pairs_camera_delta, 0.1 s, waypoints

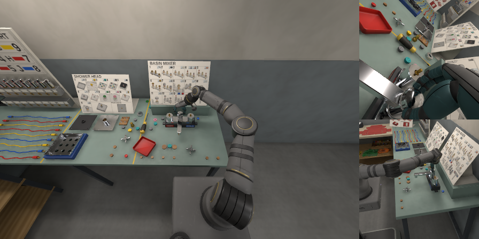R 2 -43 827, 0 64 77, -98 -16 14, 34, tips 13 15 105, 20 62 106, 5 61 106. Base. Head 0 50. Camera 1526, 0 -64 -77

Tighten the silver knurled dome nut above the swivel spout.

position x=+0 y=+0 z=+0 rotation rx=+0.0 ry=+8.7 rz=+10.3 grip=-15 thumb thumb_x=+0 thumb_y=-1 thumb_z=+0 index index_x=+0 index_y=-6 index_z=+0 middle middle_x=+0 middle_y=+0 middle_z=+0 | base forward=+0 left=-1 turn_left=+0.0 | head pan=-0.2 tilt=+0.1
